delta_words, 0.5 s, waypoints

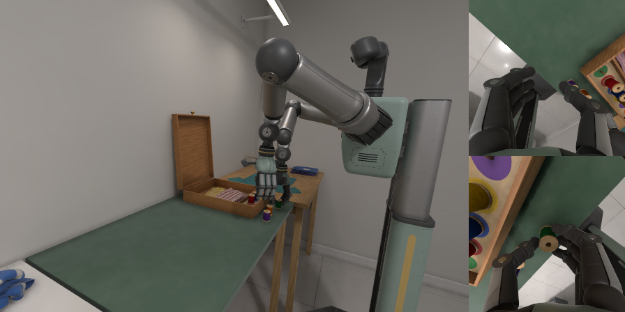R 239 388 1072, 0 100 -1, 98 0 21, 27, tips 0 -21 145, 23 17 146, 0 24 147, -23 15 145. L 119 275 832, -4 100 -1, -25 0 97, 40, tips 0 29 145, 23 -27 146, 0 -28 146, -23 -28 147. Base. Camera 437, 1 16 99, 100 -5 0

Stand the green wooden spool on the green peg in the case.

R left 14 up 68 near 12 cw 7 close 15t500501500i500502500m500495499r500503501 L right 0 open 1t500501500i500501500m500501500r500501500 B500500500
